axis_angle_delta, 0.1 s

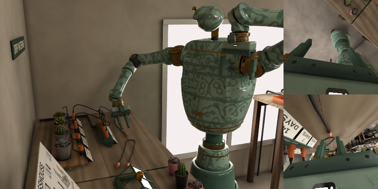R 387 -333 50, 17 68 -71, -97 24 0, 32. L 330 308 431, 0 0 -100, 1 -100 0, 110. Base. Camera 1240 855 613, -62 -75 -25, -77 64 -1

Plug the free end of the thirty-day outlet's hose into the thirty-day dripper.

right position: 0.2 0.3 -0.4; rotation: -0.52 0.66 0.54 0.1
left position: 0.0 0.0 0.0
base: 0.0 0.0 0.0
